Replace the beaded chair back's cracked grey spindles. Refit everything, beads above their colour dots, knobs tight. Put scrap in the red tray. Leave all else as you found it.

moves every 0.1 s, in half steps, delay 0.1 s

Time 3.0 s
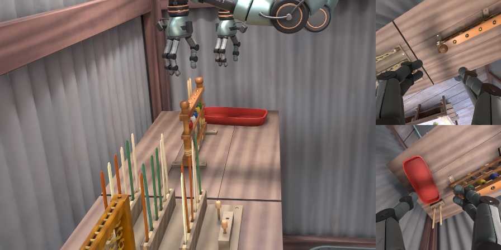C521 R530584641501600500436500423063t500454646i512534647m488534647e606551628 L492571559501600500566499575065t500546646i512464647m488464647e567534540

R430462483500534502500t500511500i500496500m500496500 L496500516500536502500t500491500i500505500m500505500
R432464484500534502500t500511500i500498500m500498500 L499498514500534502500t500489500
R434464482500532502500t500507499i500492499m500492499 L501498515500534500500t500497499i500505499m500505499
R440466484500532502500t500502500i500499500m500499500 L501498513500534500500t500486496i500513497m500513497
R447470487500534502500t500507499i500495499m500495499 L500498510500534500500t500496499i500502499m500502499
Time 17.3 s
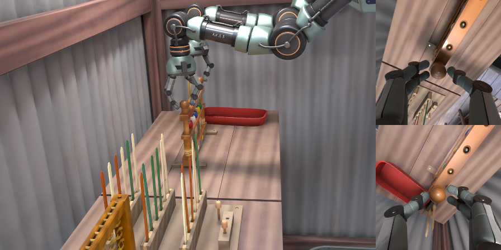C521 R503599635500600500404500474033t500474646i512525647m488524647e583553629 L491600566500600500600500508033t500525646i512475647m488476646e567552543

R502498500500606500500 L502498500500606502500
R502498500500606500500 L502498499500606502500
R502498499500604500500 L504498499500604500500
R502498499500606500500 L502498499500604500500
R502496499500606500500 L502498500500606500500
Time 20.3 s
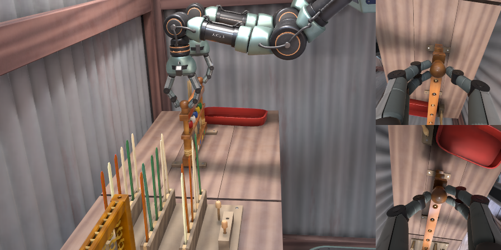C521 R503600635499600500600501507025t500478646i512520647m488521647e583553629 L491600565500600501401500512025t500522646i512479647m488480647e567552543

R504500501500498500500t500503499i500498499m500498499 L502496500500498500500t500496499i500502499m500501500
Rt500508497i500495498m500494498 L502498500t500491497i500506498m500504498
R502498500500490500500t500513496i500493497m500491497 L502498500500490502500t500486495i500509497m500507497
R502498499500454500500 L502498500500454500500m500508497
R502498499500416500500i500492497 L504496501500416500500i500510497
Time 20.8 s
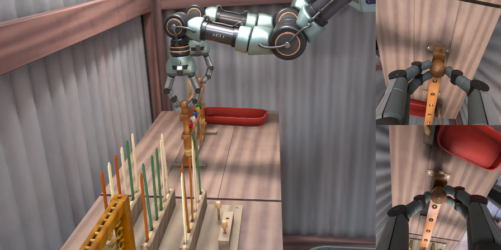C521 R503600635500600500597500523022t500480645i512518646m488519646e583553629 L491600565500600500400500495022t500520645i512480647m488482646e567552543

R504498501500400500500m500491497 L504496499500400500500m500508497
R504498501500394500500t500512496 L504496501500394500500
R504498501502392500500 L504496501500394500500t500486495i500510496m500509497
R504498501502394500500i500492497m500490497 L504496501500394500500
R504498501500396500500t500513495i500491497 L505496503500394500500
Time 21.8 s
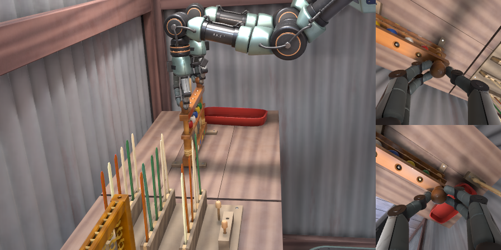C521 R504600634500600500441500581022t500480645i512518646m488519646e583553629 L491600565500600500543500410021t500520645i512481646m488483646e567552543

R501498504500394500500 L503496505500396500500
R501498504500394502500 L503496505500394500500
R501498502500394502500 L501496504500394500500
R500496502500394500500 L501496504500394500500
R500498502500396500500 L501496504500396502500
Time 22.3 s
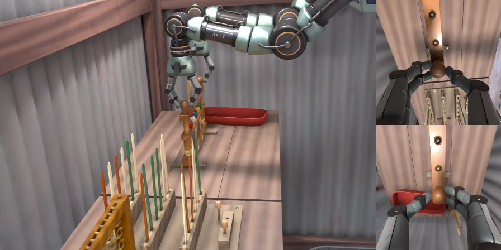C521 R504600635500600500400500496022t500480645i512518646m488519646e583553629 L491600565501600500599499485021t500520645i512481646m488483646e567552543

R500498502500392500500 L501496504500392502500
R500496502500394502500 L499496504502394500500
R500496502500394502500 L499496504502394500500
R500498502500396500500 L499496504500396502500
R498498500500394500500 L499496504500396502500
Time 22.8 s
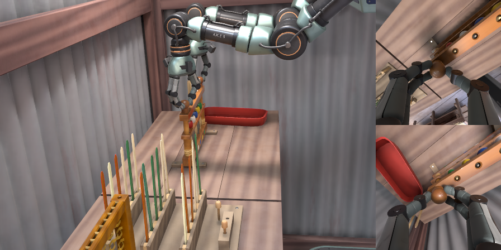C521 R504600635500600500441500419022t500480645i512518646m488519646e583553629 L492600565501600500573499569021t500520645i512481646m488482646e567552543

R498496500500396502500 L500496502500396500500
R500496500500392502500 L498496501500392500500
R500498500500396500500 L498496501500394500500
R500498498502396500500 L500496500500394502500
R500496498500394500500 L500496500500394502500
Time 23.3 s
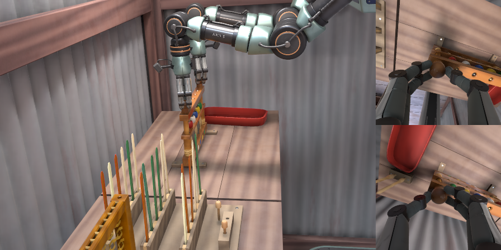C521 R504600635500600500544500410022t500480645i512518646m488519646e583553629 L491600566501600500473500596021t500520645i512481647m488482646e567552543

R500496498500394500500 L500496500500396500500
R500498498500394500500 L500496500500396500500
R502498499500402500500 L502496499500402500500
R502496499500438500500 L502496499500436500500
R502498499500478502500
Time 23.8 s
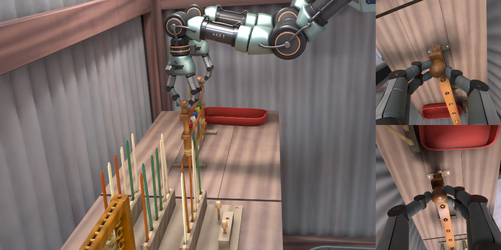C521 R503599635500600500597500474022t500480645i512518646m488519646e582552629 L491600566501600500410500543021t500520645i512481647m488482646e567552543

hold
R502498499500500500500
hold
hold
R502498499500502500500t500510497i500493498m500492498 Lt500490497i500508498m500507498
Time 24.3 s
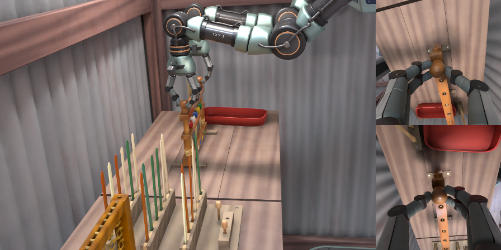C521 R503600635500600500597500477021t500480645i512518646m488519646e582553629 L491600566501600500409500542021t500520645i512481647m488482646e567552543

R502498499500504500500t500503499i500498499m500497499 L502496499500502502500t500497499i500503499m500502499
Rt500499500i500501500m500501500 Lt500501500i500499500m500499500
R502498499500510502500t500498500i500502500m500502500 L502498499500510500500t500502500i500498500m500498500
R502498499500546502500t500497500i500503500m500503500 L502498499500546500500t500503500i500497500m500497500
R504498499500584500500t500497500i500503500m500503500 L502498499500584500500t500504500i500496500m500496500
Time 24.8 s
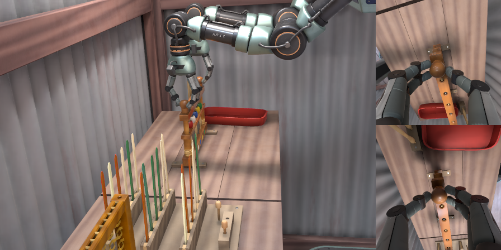C521 R503599635499600500592501461027t500477645i512521646m488522647e583553629 L491599566500600500417500556027t500523646i512478647m488480647e567552543

R504498501500602500500i500503500 L502498499500602500500
R502498500500606500500m500502500 L502498500500606500500
R502498500500606500500t500499500i500502500 L504498501500604500500m500498500
R502498499500606500500 L504498501500606500500
R504498499500604500500t500499500 L504498499500606500500
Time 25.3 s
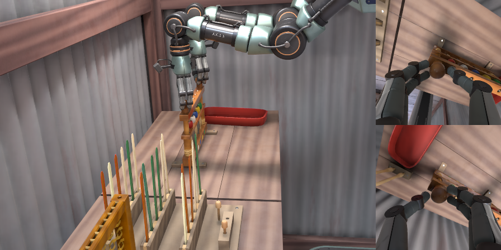C521 R503600635500600500520500402032t500475645i512524647m488524647e583553629 L491599566500600500498500600033t500526646i512475647m488476647e567552543

R504496499500608500500 L502498499500608500500
R502496500500604500500 L502498499502604500500
R502498500500604500500 L502496499502604500500
R502498500500606502500 L502498499500604500500
R502498499500606502500 L502498500500606500500
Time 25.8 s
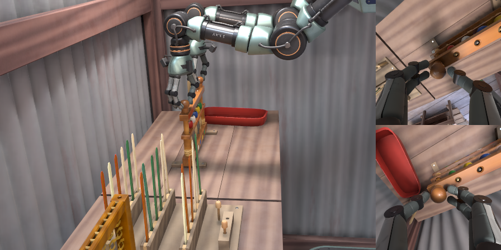C521 R503599635500600500428500431033t500474645i512524647m488524647e583553629 L491599565500600500583500555033t500526646i512475647m488476647e567552543

R502498499500604500500 L504498501500606500500
R504498499498606500500 L504498499500606500500
R502496500500606502500 L502498499500606500500
R502498500500606500500 L502496499500606500500
R502498499500604500500 L502496499500604500500
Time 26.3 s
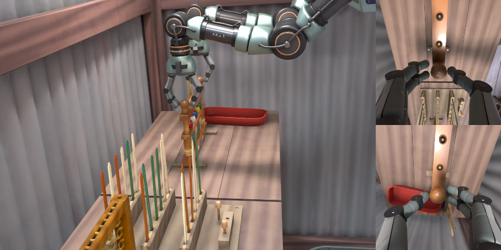C521 R503599635500600500402500522033t500474645i512524647m488524647e583553629 L491599566501600500592499461033t500526646i512475647m488476647e567552543

R504498499500606500500 L502498500502606500500
R504498499500606502500 L502498500502606500500
R502498500500608502500 L502498499500606500500
R502498500500608500500 L502498499500608502500
R502498499500604500500 L502498500500604502500
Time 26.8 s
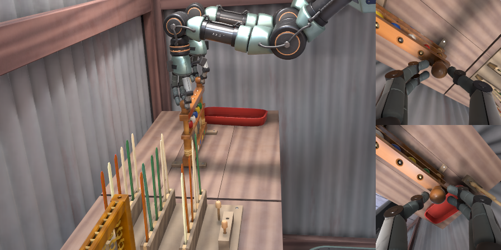C521 R503599635499600500457500590033t500474645i512524647m488524647e583553629 L491599565501600500527500404034t500526646i512475647m488476647e567552543

R502498499500606500500 L504498501500604500500
R502498499500604500500 L504498499500604500500
R504496501500606500500 L502498499500606500500
R504496501500606502500 L502498499500606500500
R502498500500608502500 L502496499500608500500
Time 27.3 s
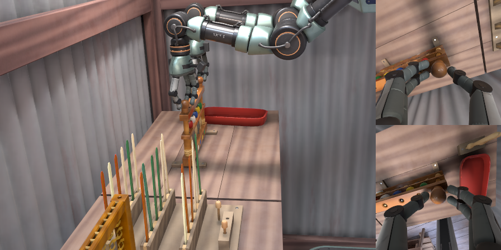C521 R503599635500600500552500586033t500474645i512524647m488524647e582552629 L491600566500600500434500425034t500526646i512475647m488476647e567552543

R502498499500606500500 L502498499500606500500
R502498499500604500500 L502498500500604500500
R502498499500596500500 L502498500500598500500
R502498499500562500500 L504496499500564500500
R502498500500522500500 L504498499
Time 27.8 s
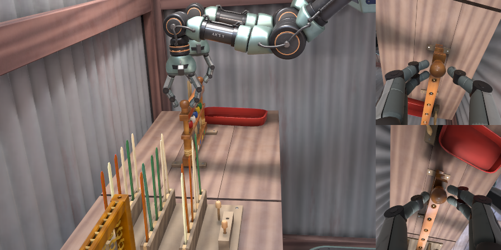C521 R503600635500600500599500510033t500474645i512524647m488524647e583553629 L491599566501600500400501508034t500526646i512475647m488476647e567552543

hold
L502498500
Rt500504500i500496500m500495500 Lt500495500i500505500m500504500
R504496499500498500500t500505500i500495500 Lt500494500i500506500m500505500
Rt500505500i500495500m500495500 Lt500494500i500506500m500505500
R502498499t500505500i500495500m500494500 Lt500497500i500506500m500505500
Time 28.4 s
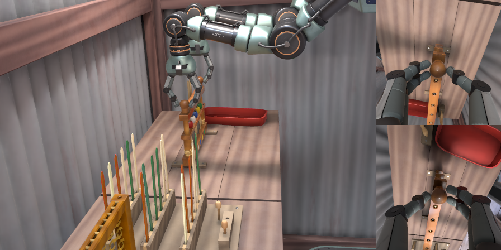C521 R503599635500600500600500506027t500477645i512522647m488521647e583553629 L491599566501600500401501512027t500522646i512478647m488478647e567552543

Rt500499500i500495500m500499500 Lt500500499i500501499m500505500
Rt500501500i500499500m500498500 Lm500505500
R502498499500498500500t500506498i500497499m500495498 L502498499502498500500t500494498i500505498m500502499
Rt500512496i500494498m500491497 Lt500489497i500508498m500504498
R502498500500490500500t500513495i500492497m500490496 L502498499500490502500t500487497i500510498m500505498
